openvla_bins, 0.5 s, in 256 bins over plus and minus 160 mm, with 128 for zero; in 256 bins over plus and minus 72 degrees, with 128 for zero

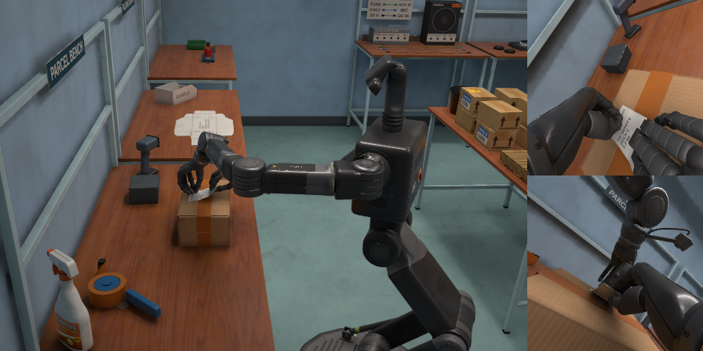R -178 44 1894, -80 56 21, -59 -71 -37, 0, tips 15 41 124, 21 52 125, 3 52 125, -12 51 121, -28 49 109. L -247 51 1902, 5 92 38, 85 16 -50, 0, tips 15 -42 123, 21 -51 126, 4 -50 125, -12 -51 122, -28 -53 109. Base. Camera 1012, 3 -90 -42

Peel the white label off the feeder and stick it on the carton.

129 131 130 128 128 128 0 128 128 128 128 128 128 128 128 128 128 128 128 128 128 128 132 137 134 129 128 128 0 128 128 128 128 128 128 128 128 128 128 128 128 128 128 128 128 128 128
